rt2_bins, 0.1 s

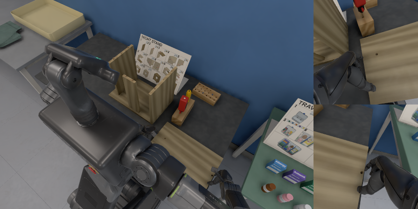R 259 -450 21, -13 35 -93, 96 -20 -21, 39, tips 15 4 124, 17 73 125, 6 43 74, -10 40 66, -21 39 60. L 239 -52 23, -14 -33 -93, -96 -17 21, 67, tips 15 6 124, 14 -110 122, 6 -43 74, -10 -40 66, -21 -39 60. Base. Camera -104 -330 1050, 46 33 -83, 59 -80 0

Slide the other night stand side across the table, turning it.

0 123 130 129 128 127 129 156 128 128 128 128 130 128 128 128 128 128 128 128 128 128 128 130 130 128 128 128 130 121 128 128 128 128 130 128 128 128 128 128 128 128 128 128 128 128 128 128
